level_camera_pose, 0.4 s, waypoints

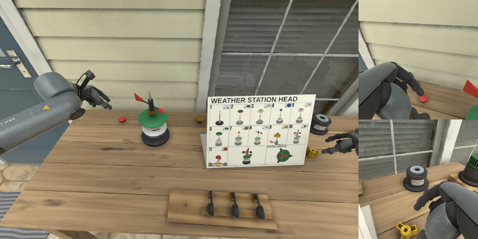R 607 550 415, -38 86 33, 73 7 68, 36, tips 17 11 123, 27 82 125, 6 44 75, -13 40 67. L -291 419 529, 48 85 23, 54 -7 -84, 17, tips 17 -23 123, 26 -70 125, 6 -44 75, -13 -40 67. Base. Head 5 44. Camera 1403, 0 69 72, 100 0 0
R652637354462586533573507568036t500500500i500500500m500500500r500500500 L427605382548585523554493416017t500500500i500500500m500500500r500500500 B500500500 E500500

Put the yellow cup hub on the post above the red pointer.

R654648354462587532573506568036 L415612378541583537576491435017i499501500m500500499
